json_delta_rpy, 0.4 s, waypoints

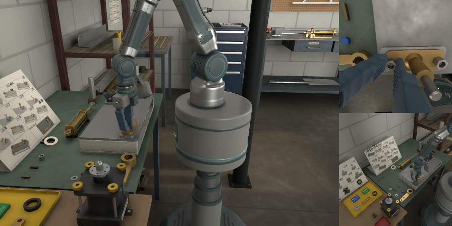R 343 208 926, 0 -1 -100, -28 -96 1, 18. Base. Camera 69 1198 1441, 10 -91 -41, -99 -11 0

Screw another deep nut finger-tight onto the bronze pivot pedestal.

{"arm": {"position": {"x": -4.0, "y": 0.7, "z": -3.3}, "rotation": {"roll": -0.2, "pitch": 0.0, "yaw": -22.5}, "grip": 0.00}}
